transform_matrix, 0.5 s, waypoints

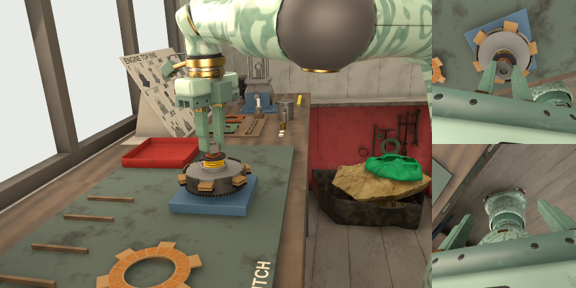R 407 -64 1023, 0 0 -100, 0 -100 0, 110. L 413 468 885, 0 1 -100, -1 -100 -1, 26. Base. Camera -60 895 1081, 70 -65 -30, -69 -72 -7
right matrix: 1.000 0.000 -0.002 0.407 0.000 -1.000 0.000 -0.064 -0.002 0.000 -1.000 1.023; gripper: 0.110
left matrix: 1.000 -0.010 0.003 0.413 -0.010 -1.000 0.007 0.468 0.003 -0.007 -1.000 0.885; gripper: 0.026
base: 0.000 0.000 0.000

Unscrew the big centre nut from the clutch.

right matrix: 1.000 0.000 -0.001 0.407 0.000 -1.000 0.000 -0.064 -0.001 0.000 -1.000 1.023
left matrix: 0.772 0.635 -0.002 0.412 0.635 -0.772 0.012 0.467 0.006 -0.010 -1.000 0.887; gripper: 0.000
